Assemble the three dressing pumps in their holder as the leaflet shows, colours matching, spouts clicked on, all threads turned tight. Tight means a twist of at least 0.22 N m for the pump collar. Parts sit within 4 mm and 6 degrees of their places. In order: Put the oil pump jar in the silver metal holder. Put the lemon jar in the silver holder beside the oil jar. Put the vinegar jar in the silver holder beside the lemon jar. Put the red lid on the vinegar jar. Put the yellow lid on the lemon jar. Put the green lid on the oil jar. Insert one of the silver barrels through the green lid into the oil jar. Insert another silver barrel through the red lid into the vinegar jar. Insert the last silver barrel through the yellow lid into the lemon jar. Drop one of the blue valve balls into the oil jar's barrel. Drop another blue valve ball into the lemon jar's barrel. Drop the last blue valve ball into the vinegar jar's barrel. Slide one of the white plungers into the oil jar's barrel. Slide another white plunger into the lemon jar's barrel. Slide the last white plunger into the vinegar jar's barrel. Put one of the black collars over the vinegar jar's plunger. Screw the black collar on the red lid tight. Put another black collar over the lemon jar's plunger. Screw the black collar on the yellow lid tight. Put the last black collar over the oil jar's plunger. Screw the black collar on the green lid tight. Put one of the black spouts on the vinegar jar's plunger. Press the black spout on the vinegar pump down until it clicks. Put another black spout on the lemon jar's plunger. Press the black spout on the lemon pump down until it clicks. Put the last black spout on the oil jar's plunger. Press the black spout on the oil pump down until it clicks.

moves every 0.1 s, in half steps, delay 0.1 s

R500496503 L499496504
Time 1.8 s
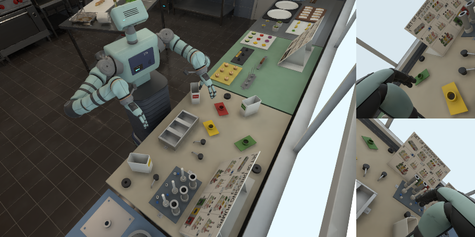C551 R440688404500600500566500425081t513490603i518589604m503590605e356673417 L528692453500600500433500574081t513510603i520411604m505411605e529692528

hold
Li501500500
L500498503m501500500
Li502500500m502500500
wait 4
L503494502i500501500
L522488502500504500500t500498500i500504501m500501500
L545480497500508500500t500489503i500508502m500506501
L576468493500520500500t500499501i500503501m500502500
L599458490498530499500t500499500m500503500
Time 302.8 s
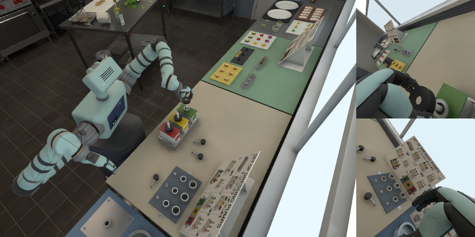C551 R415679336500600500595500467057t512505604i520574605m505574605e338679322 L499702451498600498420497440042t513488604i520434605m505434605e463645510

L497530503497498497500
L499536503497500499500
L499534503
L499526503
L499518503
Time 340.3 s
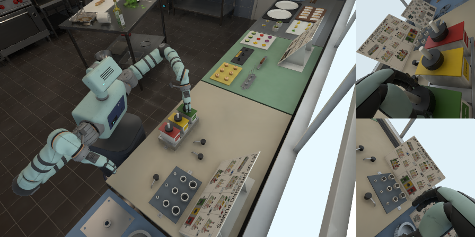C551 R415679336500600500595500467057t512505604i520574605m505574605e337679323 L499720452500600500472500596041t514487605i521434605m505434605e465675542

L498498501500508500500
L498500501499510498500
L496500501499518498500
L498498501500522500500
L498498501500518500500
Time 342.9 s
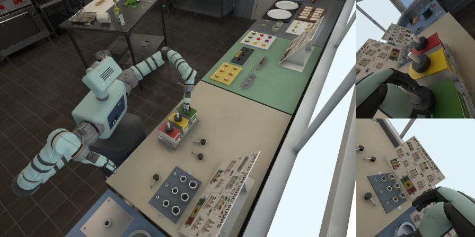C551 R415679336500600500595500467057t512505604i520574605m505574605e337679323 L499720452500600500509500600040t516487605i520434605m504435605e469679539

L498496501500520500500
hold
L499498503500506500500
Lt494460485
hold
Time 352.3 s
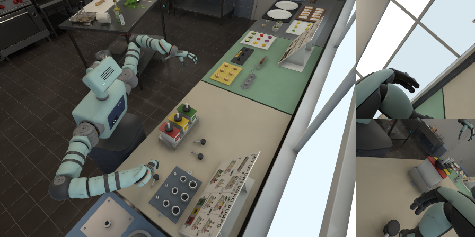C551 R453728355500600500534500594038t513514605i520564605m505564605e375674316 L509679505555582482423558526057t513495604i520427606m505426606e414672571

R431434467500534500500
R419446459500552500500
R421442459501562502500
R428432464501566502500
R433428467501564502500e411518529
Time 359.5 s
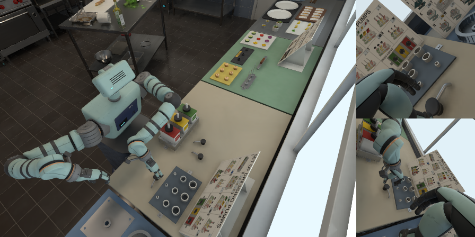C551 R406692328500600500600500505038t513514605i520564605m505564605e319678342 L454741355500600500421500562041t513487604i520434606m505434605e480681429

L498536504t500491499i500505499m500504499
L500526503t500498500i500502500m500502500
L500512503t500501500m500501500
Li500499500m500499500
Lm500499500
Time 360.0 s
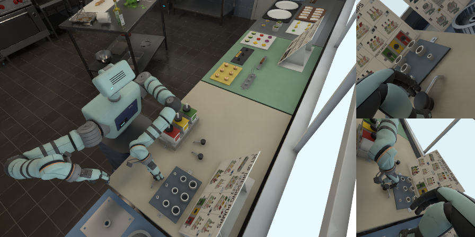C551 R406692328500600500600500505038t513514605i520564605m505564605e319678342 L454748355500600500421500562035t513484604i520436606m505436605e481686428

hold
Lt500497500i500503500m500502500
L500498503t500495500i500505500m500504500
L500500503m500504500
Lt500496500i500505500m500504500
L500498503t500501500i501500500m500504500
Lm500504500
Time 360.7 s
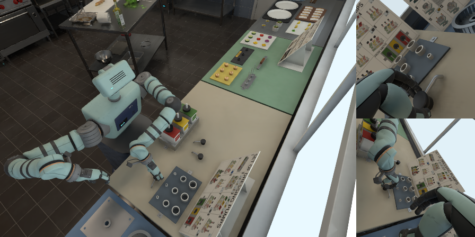C551 R406692328500600500600500505038t513514605i520564605m505564605e319678342 L454748355500600500421500562028t513481604i520440606m505440605e481686428

Li500499500m500504500
Lt500492499i499504500m500501500
Lt501486498i499507499m500502499
L500494503t500489498i499505499
L500472503500504500500t501490497i499506498m500504498
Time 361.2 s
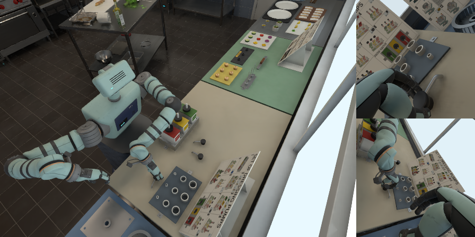C551 R406692328500600500600500505038t513514605i520564605m505564605e319678342 L454748355500600500421500562026t513480604i520441606m505442605e481686428

L499446506500508500500t501488497i499507498m500506498
L503418515500514500500t501487497
L508396529498524501500i499508498m500506498
L514392547500538500500t501485496i499509498m500507498
L520400565500548500500t501483496i499510498
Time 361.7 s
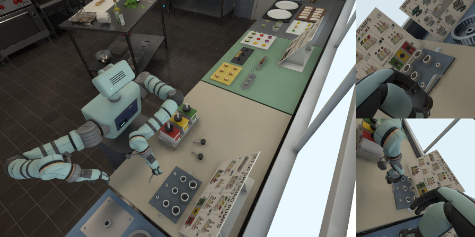C551 R406692328500600500600500505038t513514605i520564605m505564605e319678342 L455731358500600499429501571025t513480604i520441605m505443605e486677434

L525412581501560502500t502481494m500508497
L529426590501570502500
L530448592500578500500i499510497e568550604
L529464590502584499500i499511497e556566597
L528476586503586500500
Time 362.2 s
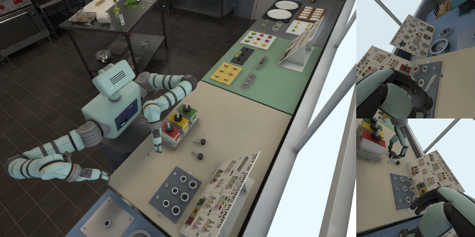C551 R406692328500600500600500505038t513514605i520564605m505564605e319678342 L463709382500600499490502600024t513479604i520442605m506443605e508682466

L526482583501586502500
L526482583501584502500
L525480581503578500500
L523478575503564500500e506524535
L521478569501548502500
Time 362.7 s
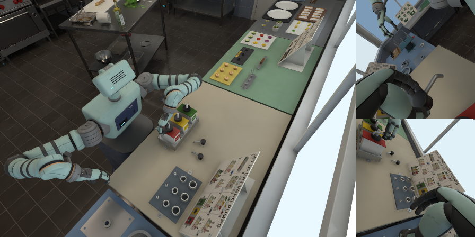C551 R406691328500600500600500505038t513514605i520564605m505564605e319678342 L470704404500600499562501578024t513479604i521442605m506443605e512693482

L517480554501532502500
L512484536503518500500
L505492521503508500500
Lt502485496i498509498m499507498
Lt501488497i498507498m499505498
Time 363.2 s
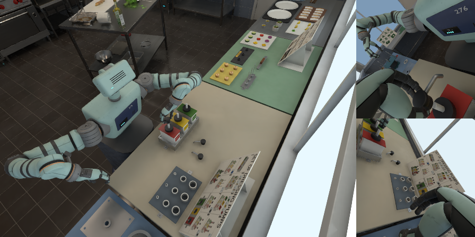C551 R406691328500600500600500505038t513514605i520564605m505564605e319678342 L473701415499600499577501563024t513479604i521442605m506443605e513693488

hold
Li499508498
hold
L500502503500502500500
L500510503500504500500
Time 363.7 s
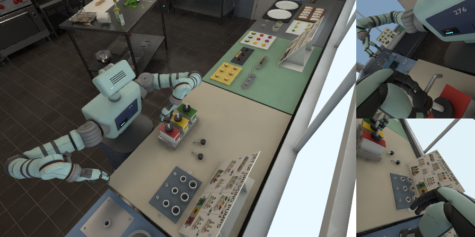C551 R406691328500600500600500505038t513514605i520564605m505564605e319678342 L473701415499600500578501563024t513479604i520442605m505443604e513692488

L498516504
L498518504500502500500
L501518504
L500518503
L500512503
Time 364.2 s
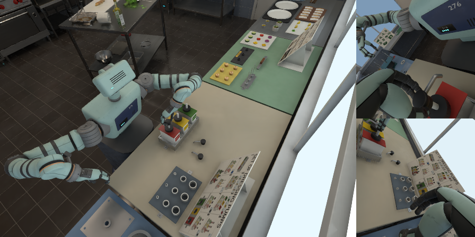C551 R406691328500600500600500505038t513514605i520564605m505564605e319678342 L473707415499600500579501561024t513479604i520442605m505443604e513697488

L498504504
hold
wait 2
L500498503t500494499i500504499m500503499
Lt499500500i500501500m500501500
Lt500501500i500499500m500499500
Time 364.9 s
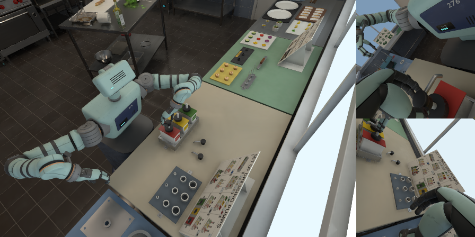C551 R406692328500600500600500505038t513514605i520564605m505564605e319678342 L473708415499600500579501561025t513480604i520441605m505443604e513698489

L500494503t500501500i500498500m500498500
Lt500501500i500497500m500497500
L500492503t500502500i500497500m500497500
L500486503t500503500i500497500m500497500
L500480503m500497500
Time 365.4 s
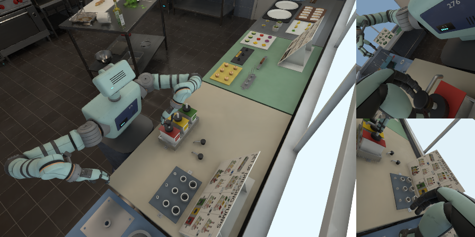C551 R406692328500600500600500505038t513514605i520564605m505564605e319678342 L473707415499600500579501561031t513482604i520438605m505440605e513697488

L500478503t500502500i500498500m500497500
L500480503t500502500
hold
Lm500499501
hold
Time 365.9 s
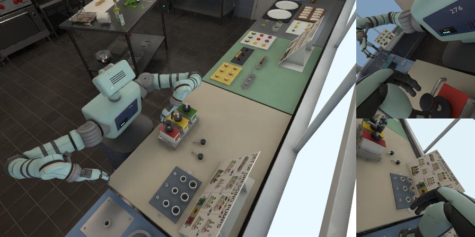C551 R406692328500600500600500505038t513514605i520564605m505564605e319678342 L473703415499600500579501561037t513486604i520436605m505436605e513694488

hold
Lt500495500i500505500m500505500
hold
Lt500495500i500505500m500506500
Lt500496500i500505500m500505500
Lt500496500i500505500m500505500
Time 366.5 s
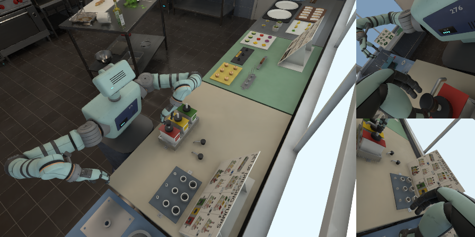C551 R406692328500600500600500505038t513514605i520564605m505564605e319678342 L474703415499600500579501561026t513481604i520442605m505442606e513694488

Lt500496500i500505500m501506500
Lt500496500i500505500m501505500
Lt500496500i500505500m500506500
Lt500496500i500505500m500506500
Lt500496500i500506500m500506500
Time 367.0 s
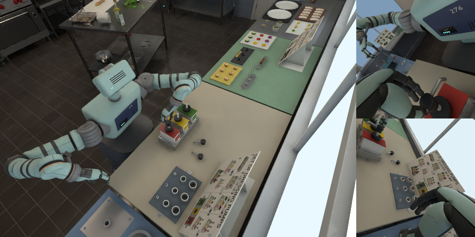C551 R406692328500600500600500505038t513514605i520564605m505564605e319678342 L474703415499600500579501561014t513475604i520449605m505450606e513694488

Lt500496500i500506500m500506500
Lt500496500i500506500m500506500
Lt500495500i500505499
Lt500495500m500502499
L497498502499500498500t500495500
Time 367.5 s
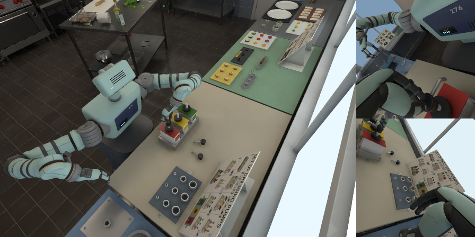C551 R406692328500600500600500505038t513514605i520564605m505564605e319678342 L474703415499600500579501561000t513469605i520457605m506458606e513694488

L494502505500500497500t500495500
L495506506500500497500t500497499i499501500m500502499
L498508504t501490496i498505499m499506498
L500510503t501488495i498506498m499506497
L500514503t502482492i497509496m499508495
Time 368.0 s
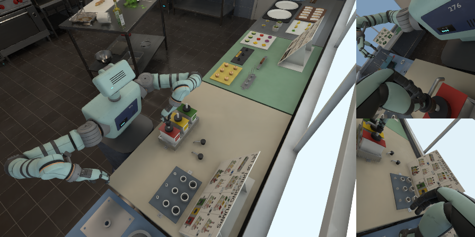C551 R406691328500600500600500505038t513514605i520564605m505564605e319678342 L473704415501600500579500561000t513465604i520459605m505460605e513694488

L500518503t503478489i497511495m499510494
L501520502
L504522502m498508495
Lt502482491i496507497m500505497
L504516502
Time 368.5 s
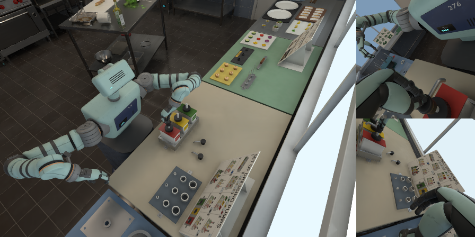C551 R406692328500600500600500505038t513514605i520564605m505564605e319678342 L472705415500600500579500561000t513461602i521463604m504464602e513695488

L504510502t502482492
L502504503t503482491m501505497
L502500503t503484492i497506497
L501498504t502488494i497505497m501503498
Lt502490495i496505497
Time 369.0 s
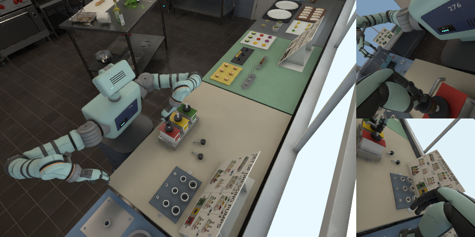C551 R406692328500600500600500505038t513514605i520564605m505564605e319678342 L473705415500600500579500561000t513455601i521462604m504466601e513694488

Lt501493497i497504498m501500500
L500500503t502487493i496508496m500503498
Li497509496m500502499
Lt503491495i498508497m500500501
R502498503t500498500i500502500m500502500 L500498503t502499498i502503499m500496503
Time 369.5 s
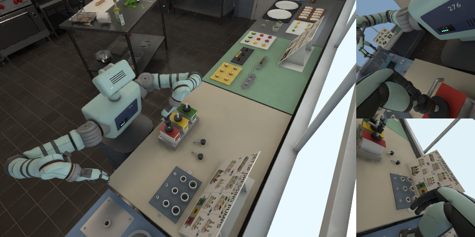C551 R406691328500600500600500505038t513514605i520564605m505564605e319678342 L473705415501600500579500561000t511455601i518461604m504467600e513694488

R518504511500498500500t500494500i500506500m500506500 L500478503t500507501i502499500m500493505
R539512523500496500500 L505456506500496500500i502499500m499493505
R564524537500490500500 L525446524500482500500t499505501
R587534551500486500500 L547446545500470500500i502498501m499492506
R601538557499482498500 L565456559498464501500
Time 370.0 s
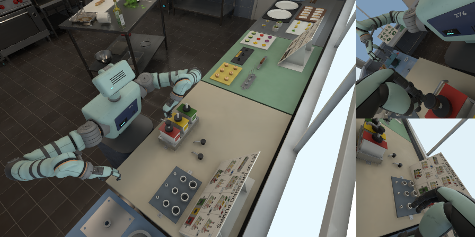C551 R420697335499600500599501512049t513508605i520570605m505570605e328674335 L478694420501600500571499571000t512458600i521461605m504468600e512687496

R608540560499476498500 L574466565500462500500t498505501m498492506
R608542560502472499500 L574472565500460500500
R610542559500470497500 L573474563500458500500t497505501
R608542560500468497500e630494462 L572470564502456499500
R607542558500466497500 L572466564502452499500i501498500
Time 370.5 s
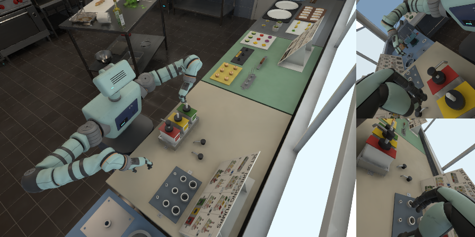C551 R451709351499600500593501538050t513508605i520570605m505570605e360670321 L499686437500600500537500593000t513458600i522460605m504468601e505681519

R607540558500466497500 L572466564500450500500
R610540559500466497500 L570464562500448500500t496505501
R610540559499468498500 L569462561502448499500
R610540559499468496500 L571460560502450499500t496505501i502497501
R609538557499470496500e628538536 L568462559502454499500
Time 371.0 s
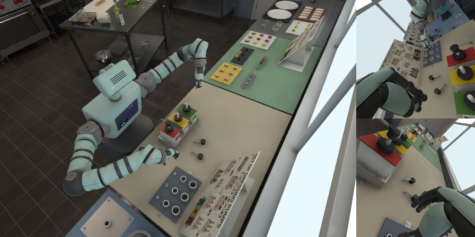C551 R478720365498600500578501563050t513508605i520570605m505570605e391675320 L518678453499600500494500600000t513458599i522460605m504468601e497676531

R607538555500472497500e627540551 L566462556500460497500t496505501
R601538553500476497500e615544559 L557466550500470497500
R591538550499482496500 L548472542502478499500
R575534542499488496500 L534478530502486499500t496505501
R560528531499492498500 L523484518m499494503
